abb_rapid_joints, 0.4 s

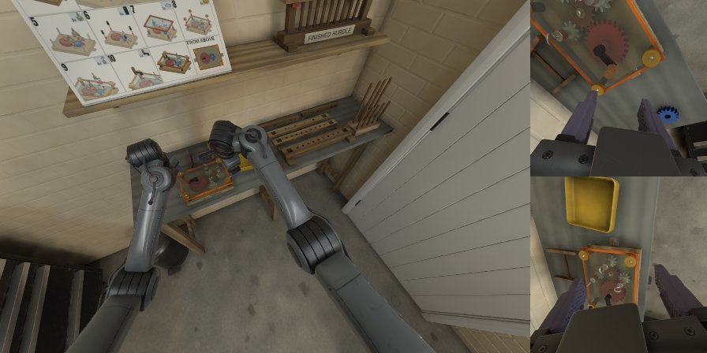R joints 62 -24 -16 44 -51 -87 134, 645 139 180, 31 15 -94, -76 -56 -33, 94. L joints 34 16 -10 89 36 -110 -143, 613 355 137, 27 12 -96, -90 40 -20, 57. Torso joints 667. Base. Head 0 56. Camera 231 0 708, 56 0 -83, 0 -100 0
T_ROB_R: MoveAbsJ [61.6,-23.6,-16.3,43.6,-50.7,-86.7,134.4], vmax, fine, tool0;
T_ROB_R: g_MoveTo 94.0;
T_ROB_L: MoveAbsJ [33.7,16.0,-9.9,89.4,35.7,-109.5,-143.2], vmax, fine, tool0;
T_ROB_L: g_MoveTo 57.0;
Set_torso [666.6];
Set_base [0.0,0.0,0.0];
Set_head [-0.1,56.0];

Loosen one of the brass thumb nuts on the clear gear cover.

T_ROB_R: MoveAbsJ [61.6,-23.6,-16.2,43.6,-50.7,-86.8,134.4], vmax, fine, tool0;
T_ROB_L: MoveAbsJ [47.8,8.1,9.5,63.2,-8.1,-107.5,-162.9], vmax, fine, tool0;
T_ROB_L: g_MoveTo 35.4;
Set_base [-0.1,0.0,0.0];
